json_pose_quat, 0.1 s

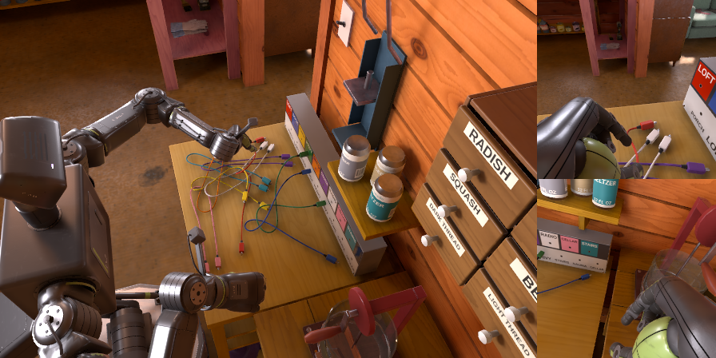R 399 -218 254, 9 37 -93, 97 -23 0, 12, tips 15 28 124, 15 66 125, 7 44 74, -10 40 66, -22 40 59. L 550 312 109, 58 9 -81, 16 -99 0, 12, tips 15 -28 124, 15 -66 125, 6 -44 74, -10 -40 66, -22 -39 59. Base. Camera 323 -612 1125, 19 59 -78, 96 -29 1
{"right": {"position": [0.399, -0.218, 0.254], "rotation": [0.120, -0.771, -0.607, -0.152], "gripper": 0.012, "thumb": [0.015, 0.028, 0.124], "index": [0.015, 0.066, 0.125], "middle": [0.007, 0.044, 0.074], "ring": [-0.010, 0.040, 0.066], "little": [-0.022, 0.040, 0.059]}, "left": {"position": [0.550, 0.312, 0.109], "rotation": [0.024, -0.949, -0.077, -0.305], "gripper": 0.012, "thumb": [0.015, -0.028, 0.124], "index": [0.015, -0.066, 0.125], "middle": [0.006, -0.044, 0.074], "ring": [-0.010, -0.040, 0.066], "little": [-0.022, -0.039, 0.059]}, "base": [0.000, 0.000, 0.000]}

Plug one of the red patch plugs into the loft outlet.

{"right": {"position": [0.400, -0.218, 0.254], "rotation": [0.119, -0.771, -0.607, -0.151], "thumb": [0.014, 0.028, 0.125], "middle": [0.007, 0.043, 0.073]}, "left": {"position": [0.551, 0.313, 0.108], "rotation": [0.024, -0.949, -0.076, -0.305], "little": [-0.021, -0.039, 0.059]}, "base": [0.001, 0.050, -0.002]}
